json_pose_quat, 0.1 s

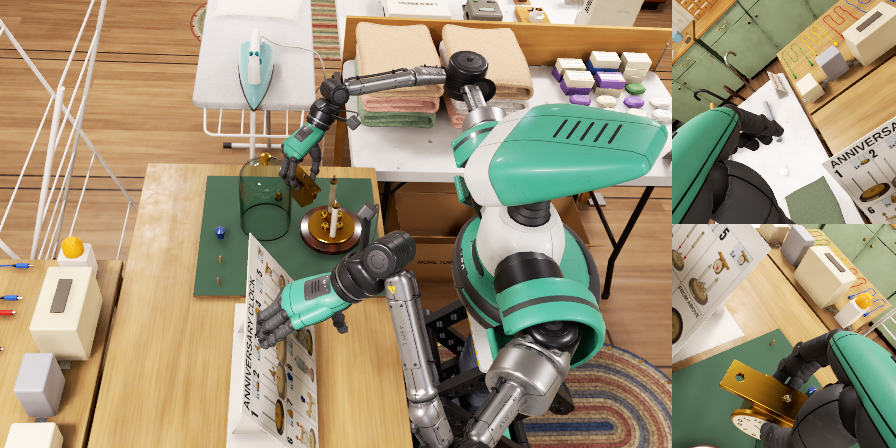R 423 -338 250, -8 14 -99, 85 53 1, 33, tips 15 23 124, 24 71 125, 6 71 125, -10 42 56, -22 42 51. L 436 240 492, 0 0 -100, -100 0 0, 96, tips 15 12 123, 21 -106 124, 4 -106 125, -13 -107 122, -28 -104 102. Base. Camera 473 801 1336, -8 -67 -73, -100 4 7
{"right": {"position": [0.423, -0.338, 0.250], "rotation": [0.071, -0.483, -0.872, -0.043], "gripper": 0.033, "thumb": [0.015, 0.023, 0.124], "index": [0.024, 0.071, 0.125], "middle": [0.006, 0.071, 0.125], "ring": [-0.010, 0.042, 0.056], "little": [-0.022, 0.042, 0.051]}, "left": {"position": [0.436, 0.240, 0.492], "rotation": [0.000, 0.707, -0.707, 0.001], "gripper": 0.096, "thumb": [0.015, 0.012, 0.123], "index": [0.021, -0.106, 0.124], "middle": [0.004, -0.106, 0.125], "ring": [-0.013, -0.107, 0.122], "little": [-0.028, -0.104, 0.102]}, "base": [0.000, 0.000, 0.000]}

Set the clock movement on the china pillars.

{"right": {"position": [0.382, -0.363, 0.262], "rotation": [0.068, -0.603, -0.793, -0.052], "gripper": 0.018, "thumb": [0.016, 0.039, 0.120], "index": [0.023, 0.062, 0.123], "middle": [0.006, 0.064, 0.123], "ring": [-0.011, 0.042, 0.056]}, "left": {"rotation": [0.000, 0.707, -0.707, 0.002]}}
